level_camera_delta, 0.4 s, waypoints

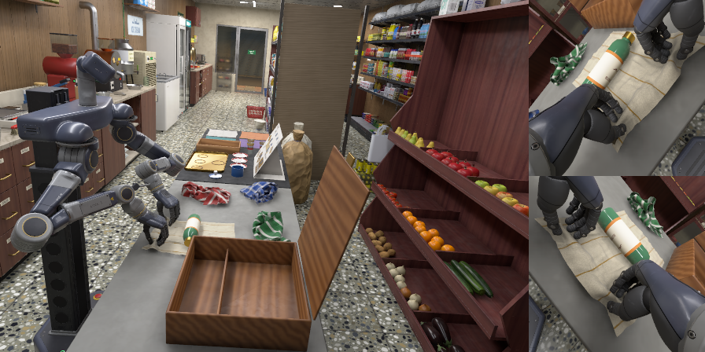R -354 730 1229, 0 100 0, 92 0 38, 13, tips 14 30 125, 21 58 125, 4 57 126, -12 56 122, -28 59 110. L -352 730 1388, 0 100 0, -93 0 37, 14, tips 14 -32 125, 21 -66 125, 4 -56 126, -13 -56 122, -28 -58 109. Base. Camera 745, 3 33 94, 100 -8 0

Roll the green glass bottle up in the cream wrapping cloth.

R502503500500500500487t501511499i500491500m500492500r500491499l500490500 L503503500500500500486t501491499i500500500m500498499r500509500l500508500 B500500500
